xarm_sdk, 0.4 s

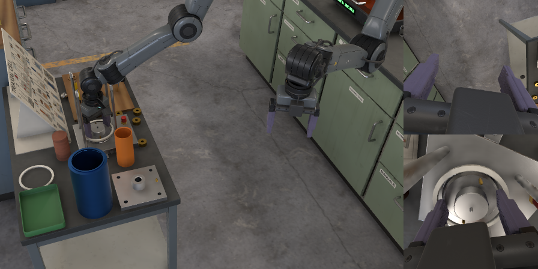R 192 -681 56, 0 0 -100, -85 53 0, 75. L 461 -55 376, 0 0 -100, 0 -100 0, 94. Base. Camera 1417 -209 1191, -74 -6 -67, -11 99 4
right.set_servo_cartesian([192.4, -681.3, 55.9, -179.9, 0.1, -122.2])
right.set_gripper_position(680)
left.set_servo_cartesian([460.6, -55.5, 375.9, 180.0, 0.0, 0.0])
left.set_gripper_position(850)
base.move(0.0, 0.0, 0.0)

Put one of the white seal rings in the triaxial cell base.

right.set_servo_cartesian([192.7, -680.8, 51.1, -179.8, 0.0, -122.1])
right.set_gripper_position(590)
left.set_servo_cartesian([460.6, -55.2, 375.9, 180.0, 0.0, 0.0])
base.move(-0.1, 0.1, 0.0)
